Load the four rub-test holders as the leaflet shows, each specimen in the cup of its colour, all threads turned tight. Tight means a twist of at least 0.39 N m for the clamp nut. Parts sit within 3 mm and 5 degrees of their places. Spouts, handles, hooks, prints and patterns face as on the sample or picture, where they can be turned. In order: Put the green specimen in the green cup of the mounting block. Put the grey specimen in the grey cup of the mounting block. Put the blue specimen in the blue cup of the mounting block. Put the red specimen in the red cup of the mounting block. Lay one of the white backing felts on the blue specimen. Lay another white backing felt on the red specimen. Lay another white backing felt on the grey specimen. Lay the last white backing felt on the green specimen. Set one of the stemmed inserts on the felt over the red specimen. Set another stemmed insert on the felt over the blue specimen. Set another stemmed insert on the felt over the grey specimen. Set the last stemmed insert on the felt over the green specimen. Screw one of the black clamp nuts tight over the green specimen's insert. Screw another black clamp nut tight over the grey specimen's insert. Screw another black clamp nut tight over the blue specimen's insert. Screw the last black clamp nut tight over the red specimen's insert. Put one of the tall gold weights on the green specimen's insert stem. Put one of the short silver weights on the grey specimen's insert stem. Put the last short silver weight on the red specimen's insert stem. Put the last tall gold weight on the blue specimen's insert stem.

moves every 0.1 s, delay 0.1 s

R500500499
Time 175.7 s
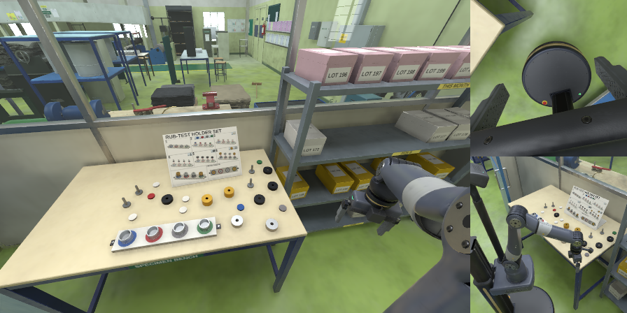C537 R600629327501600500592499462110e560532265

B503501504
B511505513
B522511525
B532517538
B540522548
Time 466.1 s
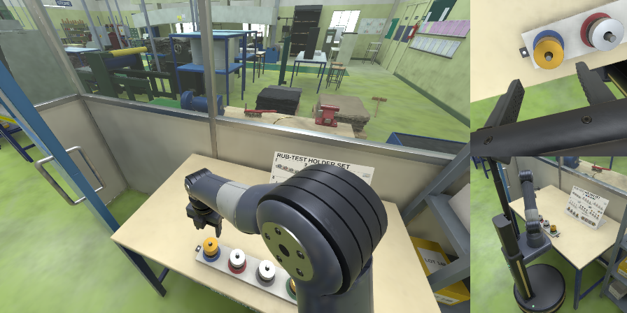C537 R478640333500600500592500461068e520538275

hold
R501499499
hold
hold
hold
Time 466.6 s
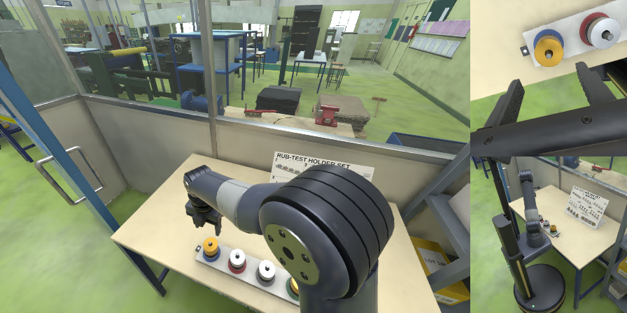C537 R478639333500600500592500461068e521538275

hold
hold
hold
hold
hold
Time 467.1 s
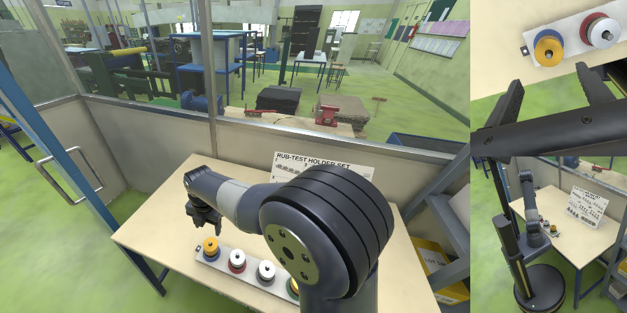C537 R478639333500600500592500461068e521538275

done
